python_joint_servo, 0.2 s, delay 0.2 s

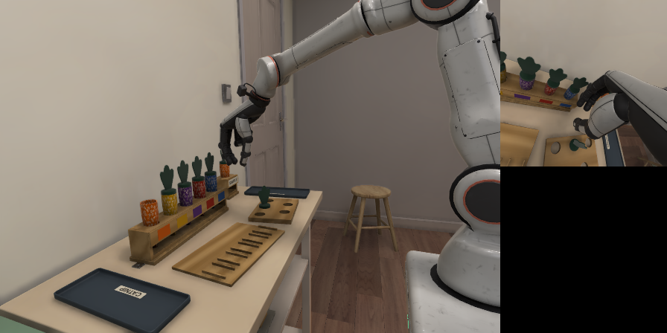R joints 19 9 97 -7 42 -15, 670 -172 952, 1 2 -100, 96 -28 0, 29, tips 21 41 176, 34 92 178, 9 92 178, -14 57 94, -30 55 84. Torso joints 356. Base. Camera 227 621 1103, 44 -88 -19, -90 -44 -4
arm.servo_j([0.324, 0.157, 1.699, -0.130, 0.739, -0.259])
arm.gripper.move(0.029)
arm.move_thumb(0.021, 0.041, 0.176)
arm.move_index(0.034, 0.092, 0.178)
arm.move_middle(0.009, 0.092, 0.178)
arm.move_ring(-0.014, 0.057, 0.094)
arm.move_little(-0.030, 0.055, 0.084)
torso.move(0.356)
base.move(0.000, 0.000, 0.000)

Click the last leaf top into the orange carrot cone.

arm.servo_j([0.428, 0.129, 1.860, -0.128, 0.583, -0.174])
arm.gripper.move(0.028)
arm.move_thumb(0.022, 0.041, 0.176)
arm.move_index(0.034, 0.091, 0.178)
